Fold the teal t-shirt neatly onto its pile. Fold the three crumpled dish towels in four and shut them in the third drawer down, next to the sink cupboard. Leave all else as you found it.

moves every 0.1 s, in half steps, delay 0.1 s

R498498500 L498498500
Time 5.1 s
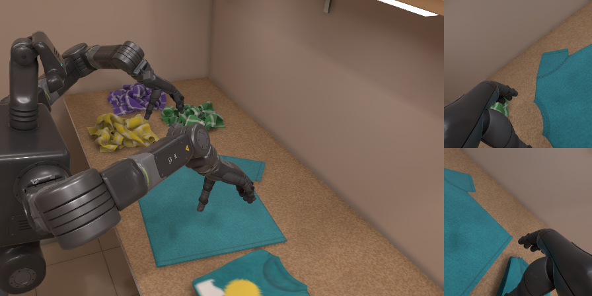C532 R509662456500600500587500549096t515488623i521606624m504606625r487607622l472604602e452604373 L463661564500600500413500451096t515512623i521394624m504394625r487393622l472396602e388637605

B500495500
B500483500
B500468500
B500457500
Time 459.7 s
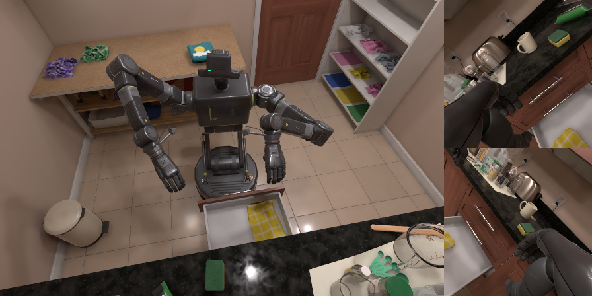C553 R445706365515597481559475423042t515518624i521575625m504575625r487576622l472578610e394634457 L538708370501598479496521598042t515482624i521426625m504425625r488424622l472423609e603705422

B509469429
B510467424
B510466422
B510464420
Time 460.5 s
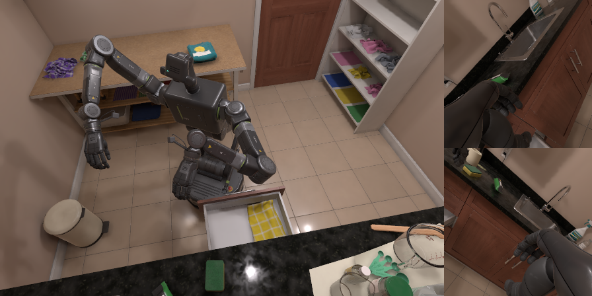C553 R363706395505597476518475405042t515518624i521575625m504575625r487576622l472578610e358634501 L448708358492598481540521589042t515482624i521426625m504425625r488424622l472423609e530705376

B509470431
B508473437
B507475444
B507479452
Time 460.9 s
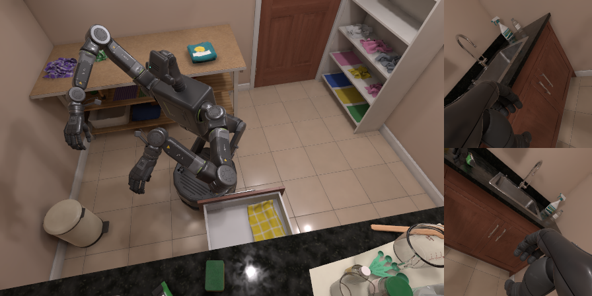C553 R331706420500597475498475403042t515518624i521575625m504575625r487576622l472578610e348634525 L407708366488598483558521579042t515482624i521426625m504425625r488424622l472423609e490705367

B506482459
B505487469
B503491478
B502495488
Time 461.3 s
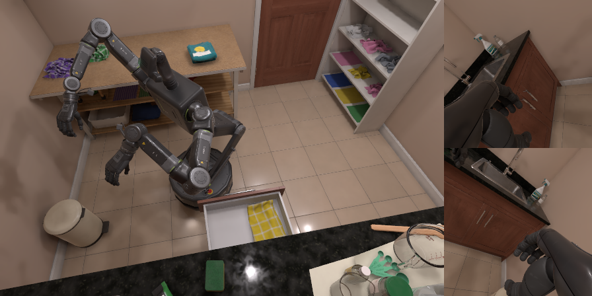C553 R315706439497597475486475404042t515518624i521575625m504575625r487576622l472578610e345634540 L383708376486598485567521571042t515482624i521426625m504425625r488424622l472423609e466705365

B501498495
B503499493
B507499486
B511497477
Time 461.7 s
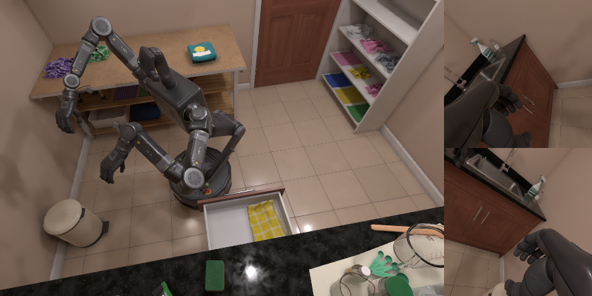C553 R312705443496597476483475405042t515518624i521575625m504575625r487576622l472578610e345634543 L379708378485598485569521569042t515482624i521426625m504425625r488424622l472423609e461705365

B515496468
B519495460
B523493453
B526492447
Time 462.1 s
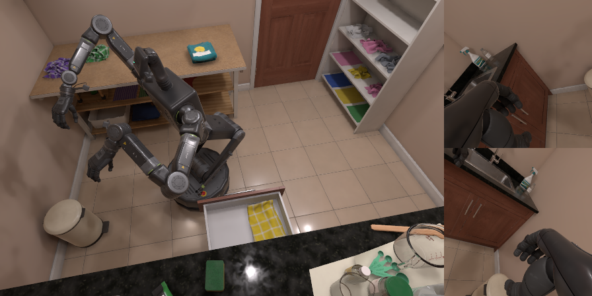C553 R302705451493597476474475407042t515518624i521575625m504575625r487576622l472578610e344634548 L362708381484598487575521562042t515482624i521426625m504425625r488424622l472423609e443705360

B528492441
B531491435
B533489430
B535489427
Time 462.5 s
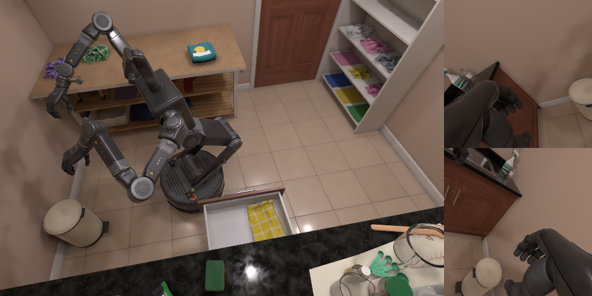C553 R285705471489597478458475413042t515518624i521575625m504575625r487576622l472578610e343634559 L331708390482598490585521548042t515482624i521426625m504425625r488424622l472423609e407705356

B537488422
B537488421
B538487419
B539487417
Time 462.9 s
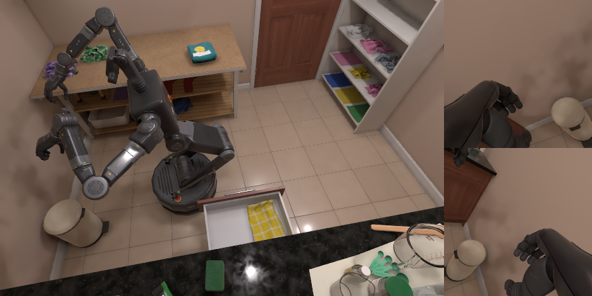C553 R268706500485597481439476425042t515518624i521575625m504575625r487576622l472578610e345634572 L294708411480598494594521527042t515482624i521426625m504425625r488424622l472423609e361705361

B538488419
B538488419
B537488422
B536488424
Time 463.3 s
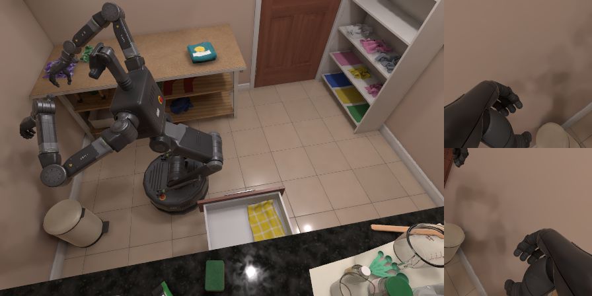C553 R258706535480597485422475442042t515518624i521575625m504575625r487576622l472578610e351634586 L262708442479598499598521503042t515482624i521426625m504425625r488424622l472423609e313705377

B534489428
B532490433
B529491437
B526492443
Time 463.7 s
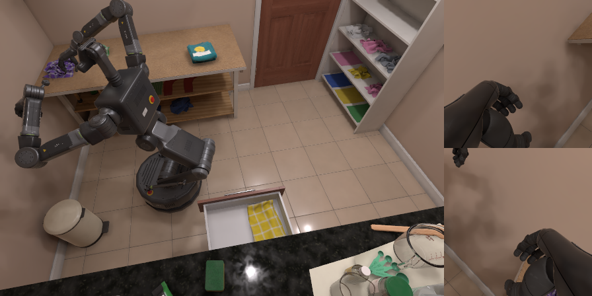C553 R257706565478597489412475459042t515518624i521575625m504575625r487576622l472578610e359634597 L242708473480598503596521483042t515482624i521426625m504425625r488424622l472423609e276705402

B524493450
B521494457
B517495465
B513496473
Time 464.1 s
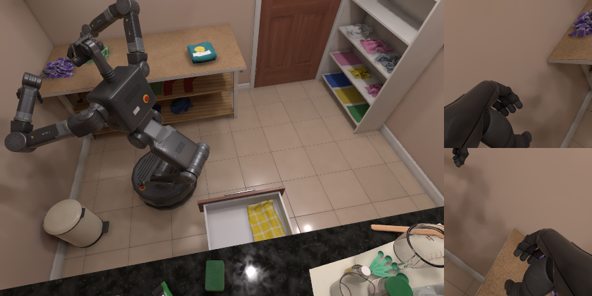C553 R261705591476597493406475475042t515518624i521575625m504575625r487576622l472578610e366634603 L230708503480598507592521466042t515482624i521426625m504425625r488424622l472423609e253705423

B509498481
B505499489
B503500495
B504502492
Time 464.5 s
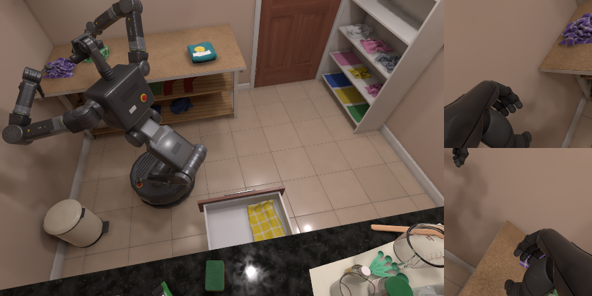C553 R263706600476597495405475481042t515518624i521575625m504575625r487576622l472578610e369634606 L227708514481598508590521461042t515482624i521426625m504425625r488424622l472423609e245705433

B508505483
B513508472
B518510463
B523512453
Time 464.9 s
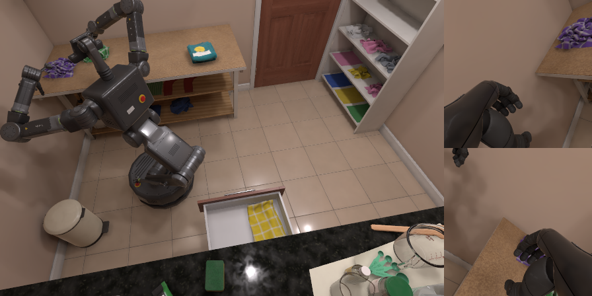C553 R265705604475597496404475486042t515518624i521575625m504575625r487576622l472578610e370634605 L224708520481598509587521456042t515482624i521426625m504425625r488424622l472423609e238705438

B527514445
B531516438
B534518432
B536519428
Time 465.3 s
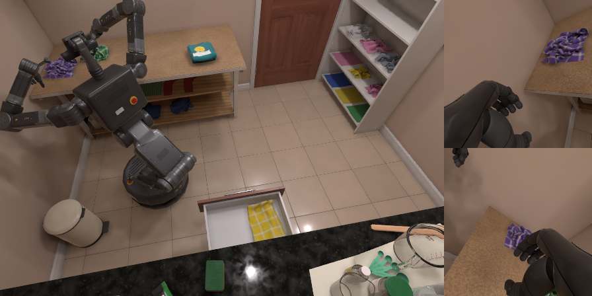C553 R270705618475597500403475502042t515518624i521575625m504575625r487576622l472578610e374634601 L216708542483598512579521443042t515482624i521426625m504425625r488424622l472423609e216705459

B538519423
B539519421
B539520420
B539520421
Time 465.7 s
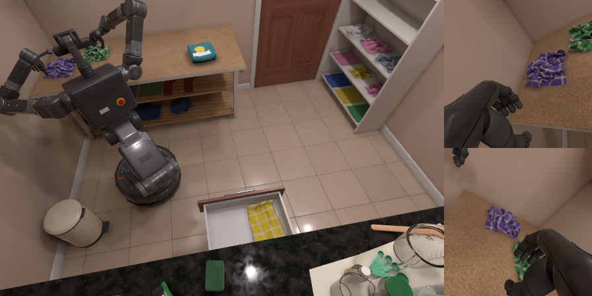C553 R280705635476597506406475524042t515518624i521575625m504575625r487576622l472578610e378634595 L210708573486598516564521426042t515482624i521426625m504425625r488424622l472423609e192705492

B538519423
B537518426
B534517431
B531516438
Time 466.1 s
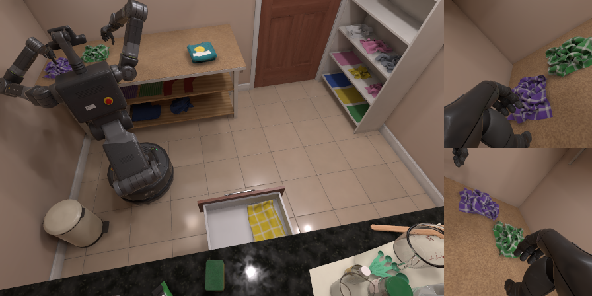C553 R295705649478597511414475545042t515518624i521575625m504575625r487576622l472578610e381634588 L213708606491598518545521413042t515482624i521426625m504425625r488424622l472423609e176705531

B527515444
B523512453
B519510462
B514508471
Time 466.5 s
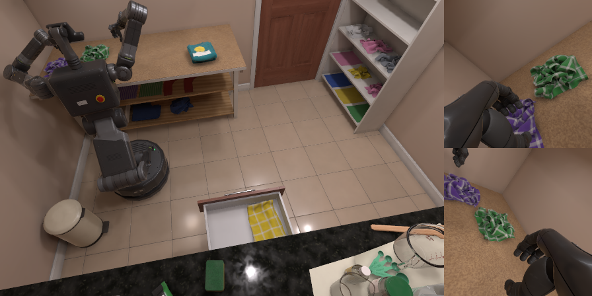C553 R307706658480597515423475559042t515518624i521575625m504575625r487576622l472578610e382634582 L219708629494598520529521407042t515482624i521426625m504425625r488424622l472423609e170705562

B509505480
B504502491
hold
hold
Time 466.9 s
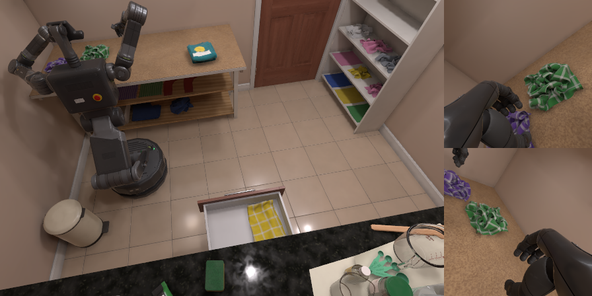C553 R313706661481597516427475564042t515518624i521575625m504575625r487576622l472578610e382634580 L223708637495598520523521405042t515482624i521426625m504425625r488424622l472423609e170705573

hold
hold
hold
R502496499
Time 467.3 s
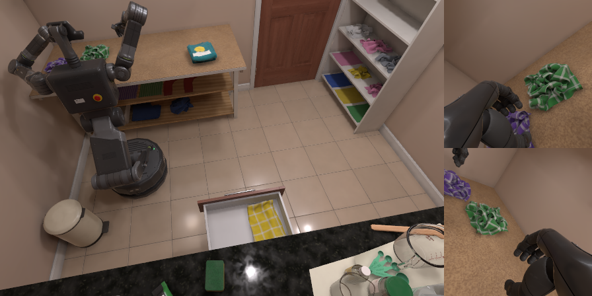C553 R313705660481597516427475564042t515518624i521575625m504575625r487576622l472578610e382634580 L223708637495598520523521405042t515482624i521426625m504425625r488424622l472423609e170705573

R506490498503502501500
R513484502508502504500
R522476503511504507500
R530470507513504508500
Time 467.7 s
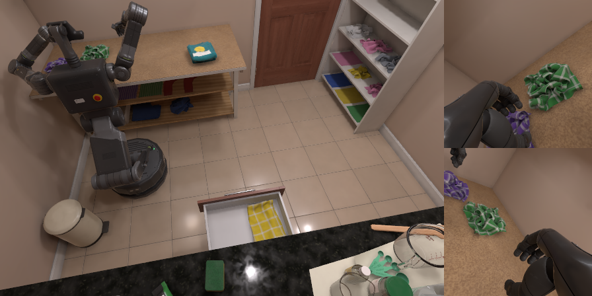C553 R314704661480596519428473564042t515518624i521575625m504575625r487576622l472578610e384634579 L223708637495598520523521405042t515482624i521426625m504425625r488424622l472423609e170705573

R535464510516506510500
R541458510519508513500
R547454508523508513500e551528464
R552452506526508515500e554534461
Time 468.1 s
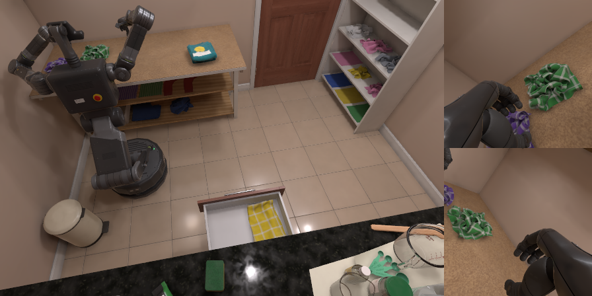C553 R321696664474592531433460563042t515518624i521575625m504575625r487576622l472578610e393638574 L223708637495598520523521405042t515482624i521426625m504425625r488424622l472423609e170705573

R556452505527510516500
R556454505527512518500
R553458501527512518500
R551462500527512518500
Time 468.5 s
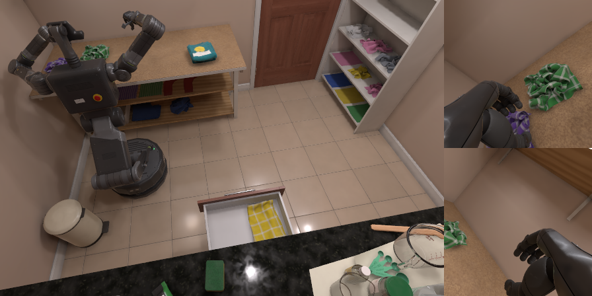C553 R333686666466580550444440558042t515518624i521575625m504575625r487576622l472578610e406648565 L223708637495598520523521405042t515482624i521426625m504425625r488424622l472423609e170705573

R544464498528510520500
R533470498525510519500e552592491
R522476495525510519500
R507480496522508516500
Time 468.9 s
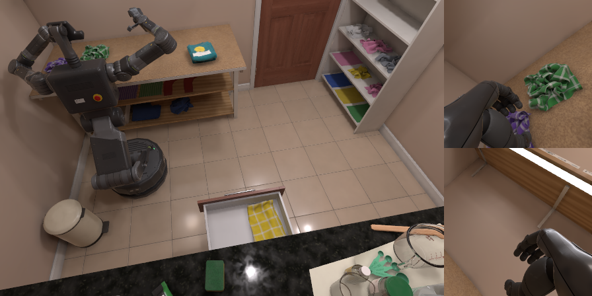C553 R343678667460562568459422547042t515518624i521575625m504575625r487576622l472578610e418667561 L223708637495598520523521405042t515482624i521426625m504425625r488424622l472423609e170705573

R494488502518506517500e523600530
R487506513510508518500e514610548
R473530521499510515500e501604565
R453544522489508512500e486592578
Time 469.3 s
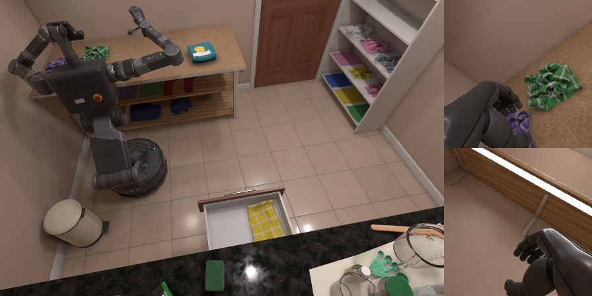C553 R343676668458547578474412539042t515518624i521575625m504575625r487576622l472578610e424689567 L223708637495598520523521405042t515482624i521426625m504425625r488424622l472423609e170706573

R432552518481502506500e473578585
R422560519468498506500e461562591
R418564519454494507500e452544592
R416564507448490502500e448526585
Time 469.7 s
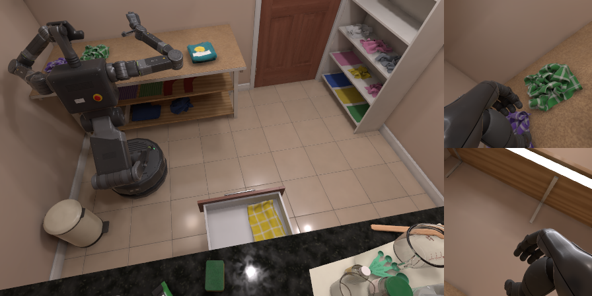C553 R330688673456555571481417552042t515518624i521575625m504575625r487576622l472578610e418707585 L223708637495598520523521405042t515482624i521426625m504425625r488424622l472423609e170705573

R407558487448482496500e446512579
R401554468450476489500e443502576
R397548450452470482500e440492573 L499496496
R400542440458468476500e435484570
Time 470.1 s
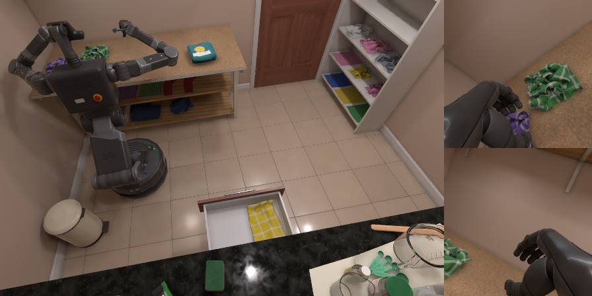C553 R310703671451578538471444578042t515518624i521575625m504575625r487576622l472578610e406710603 L223708637495598520523521405042t515482624i521426625m504425625r488424622l472423609e170705573

R408538451468472473500e428478568
R423534477480484473500e427474560
R435528496489494474500e429472553
R444524504494500475500e430468544
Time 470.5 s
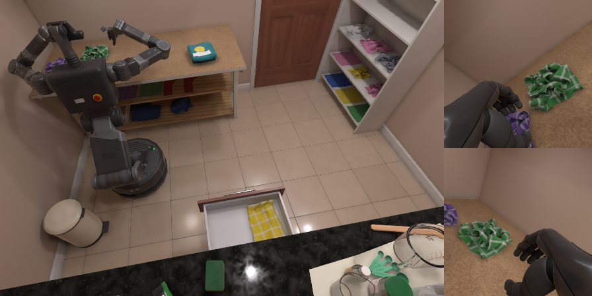C553 R290713661463592509448471581042t515518624i521575625m504575625r487576622l472578610e391706617 L223708637495598520523521405042t515482624i521426625m504425625r488424622l472423609e170705573

R453518505498502475500e436468536
R461512502501502478500e444468527
R468512500502502480500e453474522
R475506500504502482500e457474516
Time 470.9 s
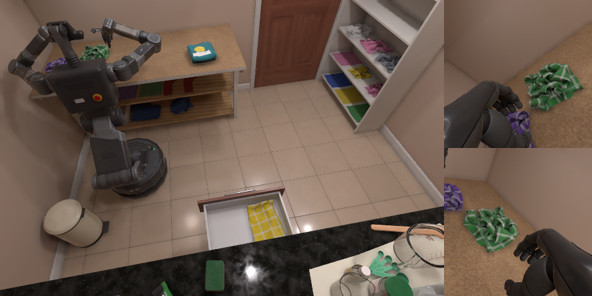C553 R280718662481598506444484581042t515518624i521575625m504575625r487576622l472578610e378699626 L223708637495598520523521405042t515482624i521426625m504425625r488424622l472423609e170705573

R481506500503502484500e464478512
R487502500503502489500e477486508
R494502500502502493500e483492506
R497498499
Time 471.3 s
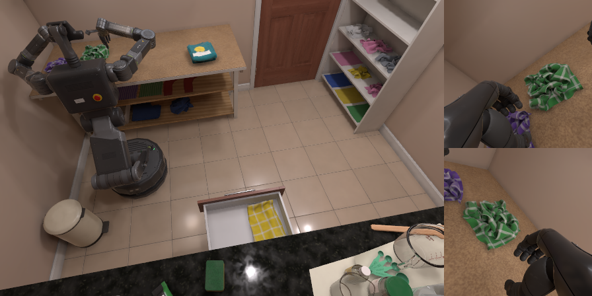C553 R276720662493599508444489582042t515518624i521575625m504575625r487576622l472578610e370694628 L223708637495598520523521405042t515482624i521426625m504425625r488424622l472423609e170705573

hold
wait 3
R502498499
R504498499
hold
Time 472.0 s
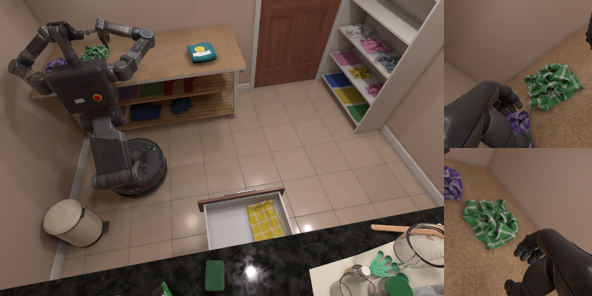C553 R276720662494599508444490582042t515518624i521575625m504575625r487576622l472578610e369693629 L223708637495598520523521405042t515482624i521426625m504425625r488424622l472423609e170705573

hold
R478512509499504498500t500501500i500499500r500499500
R454528521499510498500t500503500m500499500r500498500l500498500
R443538525499514498500t500501500i500498500l500499500
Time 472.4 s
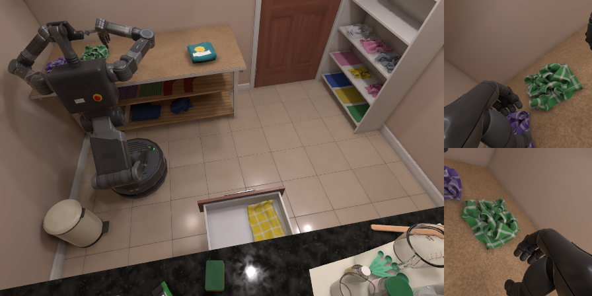C553 R274721663494599508445490583041t515519624i521575625m504575625r487576622l472578610e367694629 L223708637495598520523521405042t515482624i521426625m504425625r488424622l472423609e170705573

R447540526499514498500t500504500m500498500r500498500l500498500
R453542524498514501500t500501500r500499500
R456542521498514501500t500503500i500498500r500499500l500498500
R460542520500514500500t500500501m500499500l500499500
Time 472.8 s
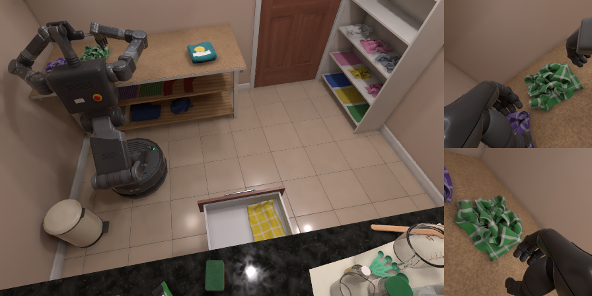C553 R264729669496600507453492588037t515521624i521573625m504573625r487574622l472576610e354697632 L223708637495598520523521405042t515482624i521426625m504425625r488424622l472423609e170705573

R463546521499514498500t500503500m500499500r500499500l500499500e450514502
R466550520497514499500t500499500e449514500
R468552519497516499500t500499500
R470556516497516499500t500499500
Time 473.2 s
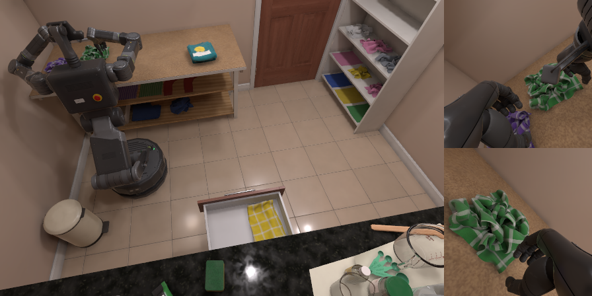C553 R254741674498600505463495593033t515523624i521572625m504572625r487572622l472575610e342700633 L223708637495598520523521405042t515482624i521426625m504425625r488424622l472423609e170705573

R473554515496514499500
R486538509497510499500
R497520503500504500500
R503510501
